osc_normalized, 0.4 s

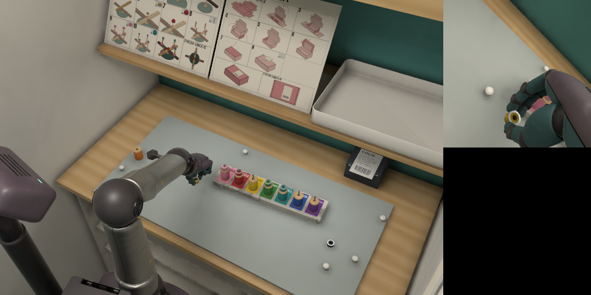R 487 15 95, -1 1 -100, 100 -7 -1, 12, tips 16 33 124, 24 60 125, 6 61 125, -10 41 58, -22 40 52. Base. Camera -416 -421 1277, 65 24 -72, 31 -95 -4

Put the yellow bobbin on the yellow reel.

[0.190, -0.495, 0.145, 0.002, 0.002, -0.059, 1.00, 0.000, 0.000, 0.000, 0.000, 0.000, 0.000, 0.000, 0.000, 0.000, -0.006, 0.015, -0.013, -0.003, 0.008, -0.008, 0.000, 0.000, 0.000]
